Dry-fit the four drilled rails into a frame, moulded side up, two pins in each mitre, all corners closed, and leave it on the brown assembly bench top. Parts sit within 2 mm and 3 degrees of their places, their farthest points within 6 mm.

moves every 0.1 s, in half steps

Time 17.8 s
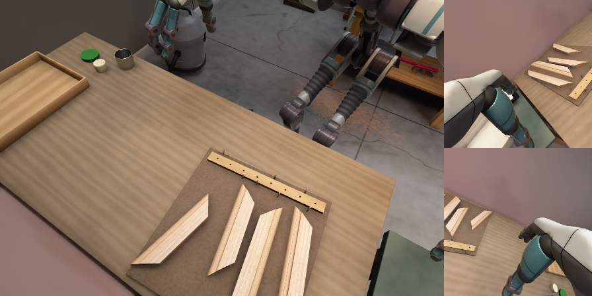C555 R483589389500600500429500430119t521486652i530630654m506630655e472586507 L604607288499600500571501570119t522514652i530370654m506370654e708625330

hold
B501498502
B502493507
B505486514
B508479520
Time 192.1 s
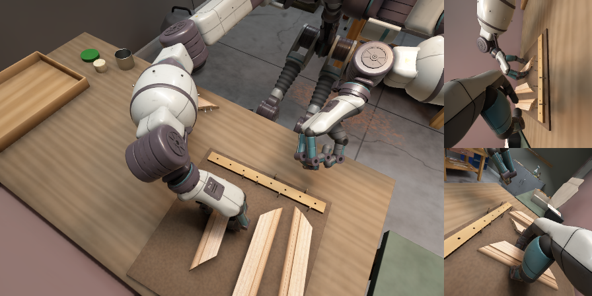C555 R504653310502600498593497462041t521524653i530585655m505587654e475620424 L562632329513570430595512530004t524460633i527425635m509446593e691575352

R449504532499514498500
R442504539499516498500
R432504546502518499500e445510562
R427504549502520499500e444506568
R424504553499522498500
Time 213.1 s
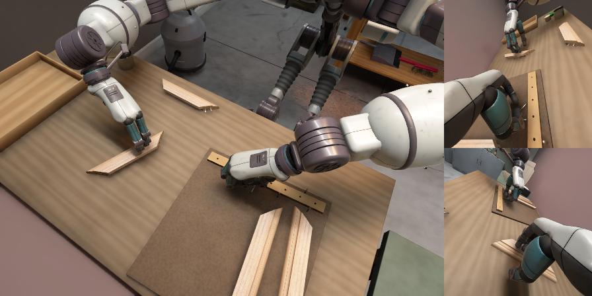C555 R444651365506599490561489421052t521522654i530594654m506595654e437628495 L518653329500600501600500494004t524459633i527424635m508446592e653575341

Ri500492500
Rm500503503
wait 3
Rm500502503 L493518495
Ri500493500 L492530493
L492530493
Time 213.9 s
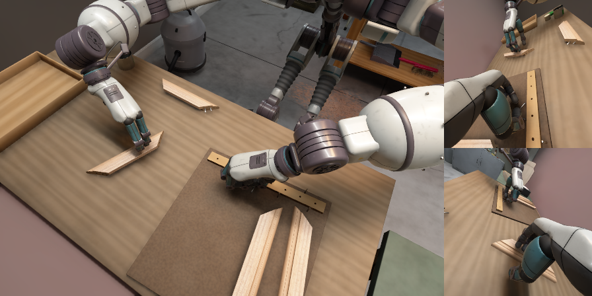C555 R444651365506599490561489421052t521522654i530594655m506595655e437628495 L518654329500600500600500494004t524459633i527424635m508446592e652577341

L493522495
hold
Rm499502502
hold
L493508495
Ri500494500
Rm500502502
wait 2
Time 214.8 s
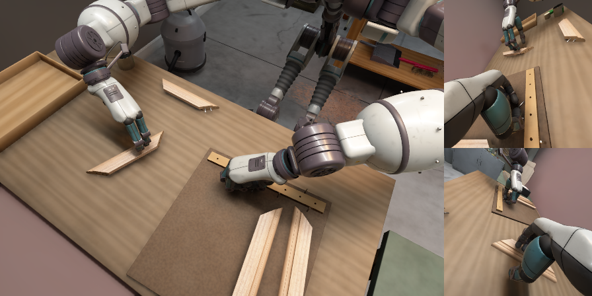C555 R444651365506599490561489421052t521522654i530594655m506595655e437628495 L518657329500600501600500494004t524459633i527424635m508446592e652578341

hold
Rm500501502 L493510495
hold
Ri500494499
Rm500501501
hold
Ri500495500
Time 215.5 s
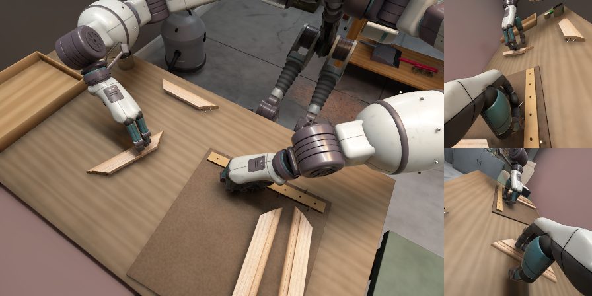C555 R444651365506599491561489421052t521522654i530594654m506595654e437628495 L518657329500600501600500494004t524459633i527424635m508446592e652578341

hold
Rm500501502
hold
L494508494
hold
Ri500494501m500500503 L494510494
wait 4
Ri499495500m500500502
hold
hold
L493510495
Ri500496500
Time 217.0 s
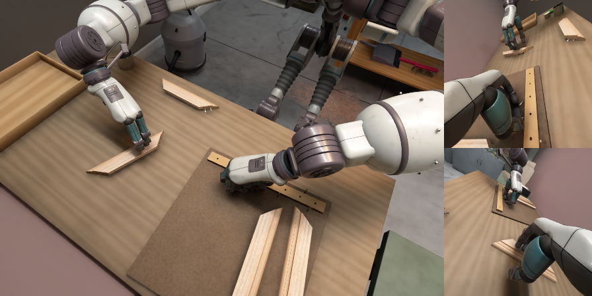C555 R444651365506599490561489421052t521522654i530594655m506595655e437628495 L518658329500600500600500494004t524459633i527424635m508446592e652578341

Rm500499501
hold
Lt501500501
hold
hold
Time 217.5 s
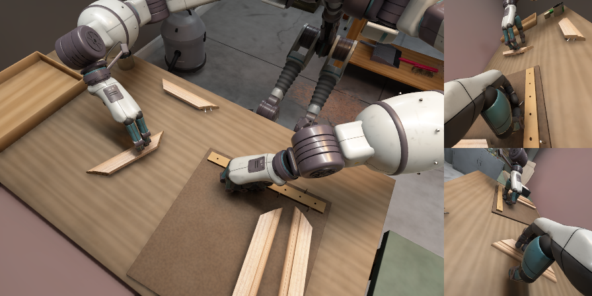C555 R444651365506599491561489421052t521522654i530594655m506595654e437628494 L518658329500600500600500494003t524459633i527424635m508446592e652578341

hold
hold
Lt500496500i500504500
Ri500496500 Lt500495500i500505500
hold
Lt500496500i501505500
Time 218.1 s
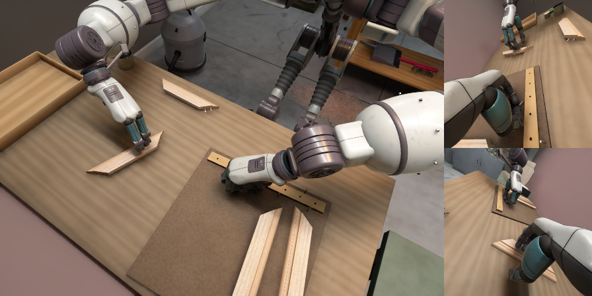C555 R444651365506599491561489421052t521522654i530594654m506595654e437628494 L518658329500600501600500494000t524455633i527428635m508446592e652578341

Rm500498502 Lt500497500i501505500
Ri500497501 Lt500497500i501505500
L494510497t500496500i500504500
Lt500499499i500501499
L494512494t500497498i500503498m500500497
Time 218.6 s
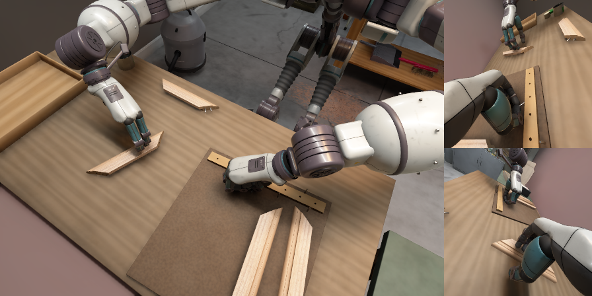C555 R444651365506599490561489421052t521522654i530594655m506595655e437628494 L518658329500600500600500494000t524451634i528433636m508446592e652578341

Lm501500496
hold
Lm500500496
hold
Rm500497501 Lm500500496
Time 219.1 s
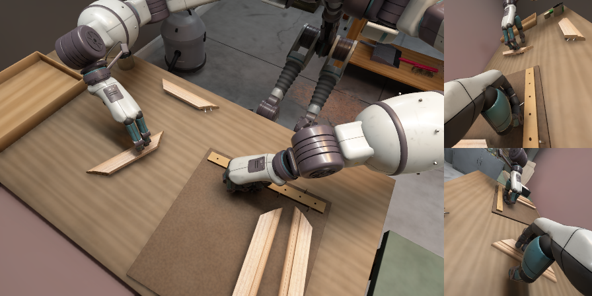C555 R444651365506599490561489421052t521522654i530594655m506595655e437628495 L518658329500600501600501494000t524451633i528433635m509446587e652578341

L493508495
L494504494t501494497i501506497m500500496
L494498494t501491495i502509495
L494492494m500500497
L493488495m500499497
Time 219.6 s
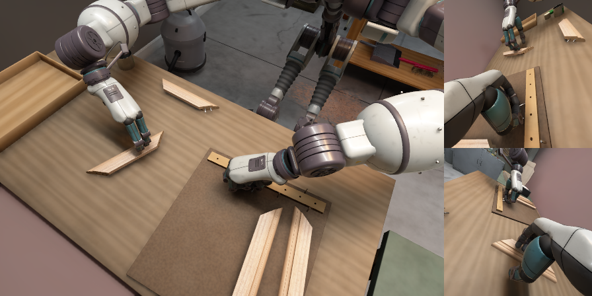C555 R444651365506599491561489421052t521522654i530594655m506595655e437628494 L518656329500600500600500494000t524451633i528434635m509446582e652578341

L493488495
Ri500498500 L493488495501500497500m500499498
L494490494
L493490495
Rm501497501 L493494495
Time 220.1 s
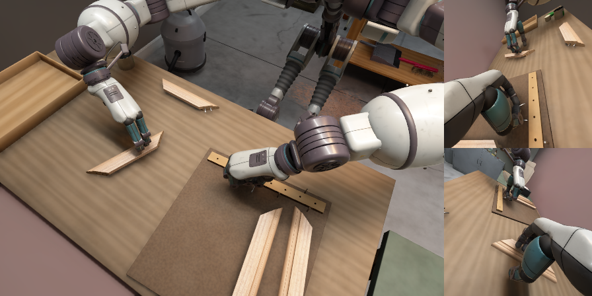C555 R444651365506599490561489422052t521522654i530594654m506595654e437628494 L518651329500600500600500494000t524451633i528434635m509444579e653576341

hold
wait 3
Ri499498501m500496501
hold
hold
L494488494t502489495i502511494e502486504
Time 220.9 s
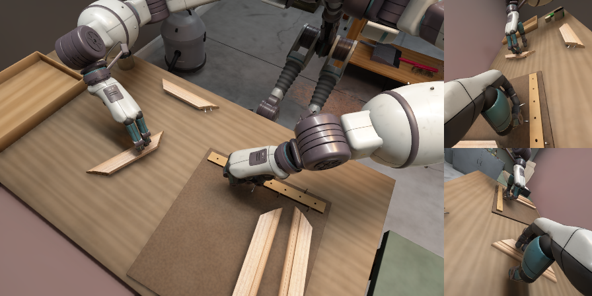C555 R444651365506599491561489421052t521522654i530594654m506595654e437628494 L518650329500600501600500494000t524451633i528434635m509444579e653576341

L493470495t503483491i503516490e503478505
L488452500500496500500t503482490i502517489e502468508
Ri500499501 L481452506502488499500t503482489i501518488e494460510
L465470519504470498500e476442515
L448492533505452497500e455424522
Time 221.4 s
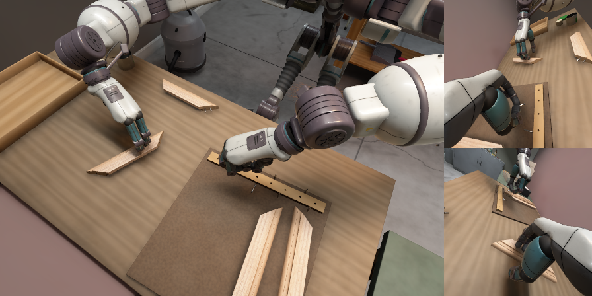C555 R444651365506599491561489421052t521522654i530594655m506595654e437628494 L514639333500600502600499509000t524450633i528434636m509444579e651566344

L441508542505446497500e438414529
L441514542505446497500e433430528
L442518541505446497500e435468515
L440520540504444498500e434500504
L437520544504442498500e427524497
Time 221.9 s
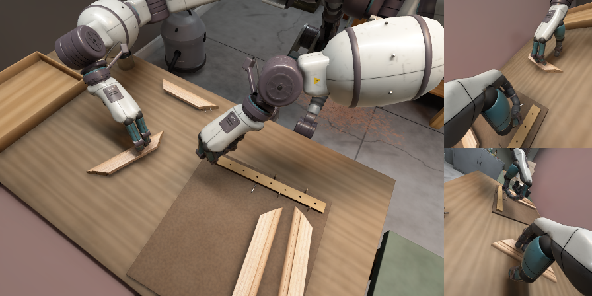C555 R444651365506599491561489421052t521522654i530594655m506595655e437628494 L500641345499600507583496556000t524450633i528434636m509444579e634554348

L432518546505436497500e414534497
Rm501495501 L428520551505432497500e397518511
L427522554505432497500e379496530
Ri499500501 L427520554505432497500e373488542
L429524553505434497500e377514538
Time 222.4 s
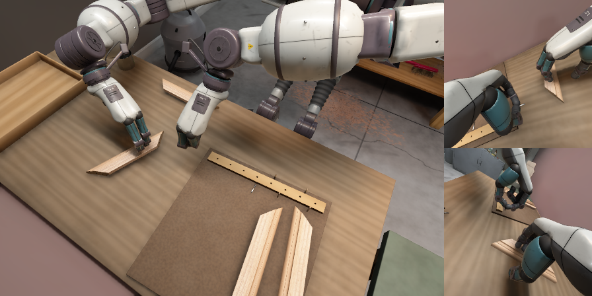C555 R444651365506599491561489421052t521522654i530594655m506595655e437628494 L483644360494599512536491593000t524450633i528434636m509444579e607556352

Rm500495500 L433532548504440495500e386536533
L440552533504458495500
Ri499500500 L451566518503476496500
L463570507502488499500
L473560501500496500500
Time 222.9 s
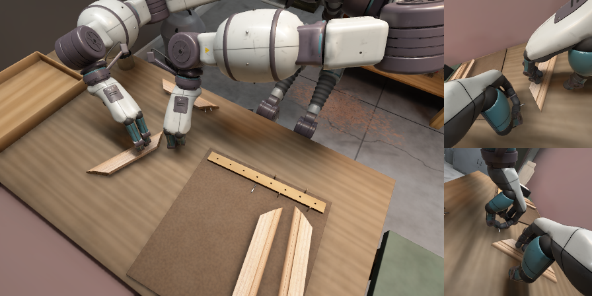C555 R444651365506599491561489422052t521522654i530594654m506595654e437628494 L471656367492599513508488599000t524450633i528434636m509444579e585567358

L482544496
Rm501494501 L486528496
Ri500500501 L491518496
Le499494503
hold
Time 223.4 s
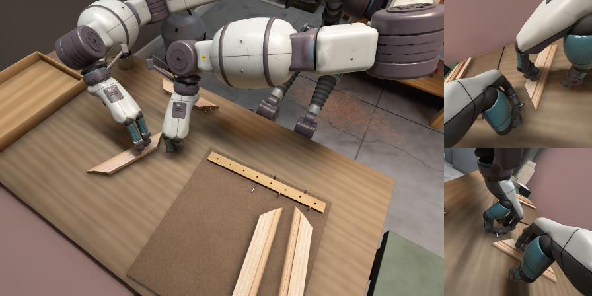C555 R444651365506599491561489422052t521522654i530594654m506595654e437628494 L470660367492599512508488599000t524450633i528434636m509444579e582570359

Lt505482489i504519487
L493508495
hold
hold
L493510495
Ri499501502 L493512495
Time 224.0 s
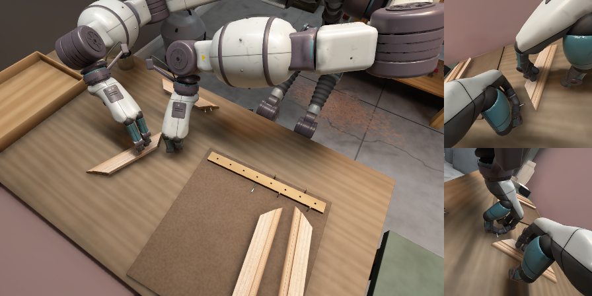C555 R444651365506599490561489422052t521522654i530594654m506595654e437628494 L470660367492599512508488599000t523450633i528434636m509444579e582570359

hold
hold
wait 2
Ri500501500m500494500
hold
hold
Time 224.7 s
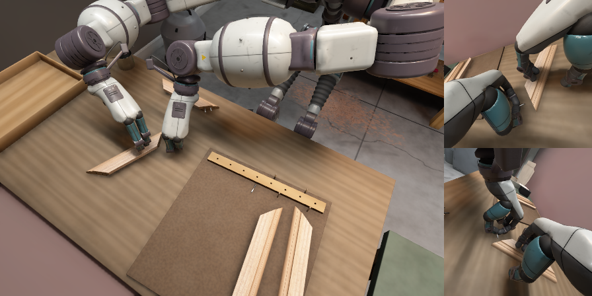C555 R444651365506599491561489422052t521522654i530594655m506594654e437628494 L470660367492599512508489599000t523450633i528434636m509444579e582570359

hold
Rm500495500
hold
L493510495
L480504497
L468496499
L472498499
